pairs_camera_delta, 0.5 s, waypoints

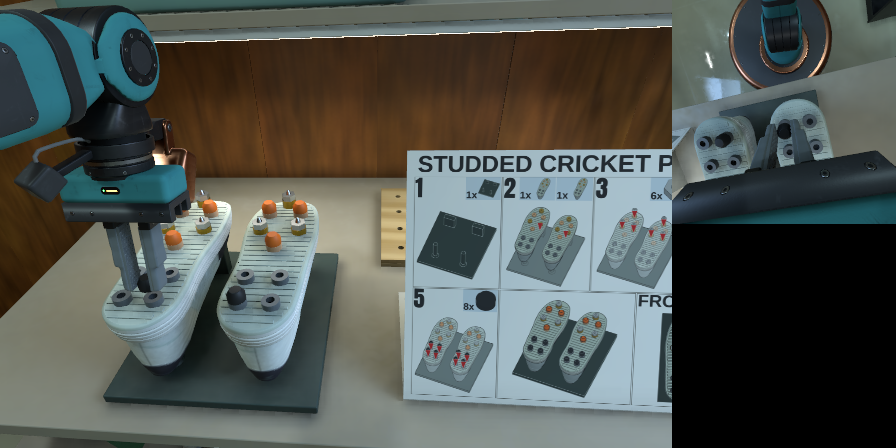R -210 58 472, 3 93 37, -99 -1 10, 19. Base. Camera 478, -5 -83 -55

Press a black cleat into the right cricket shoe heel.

position x=+0 y=+10 z=+5 grip=-10 | base forward=+0 left=+0 turn_left=+0.0
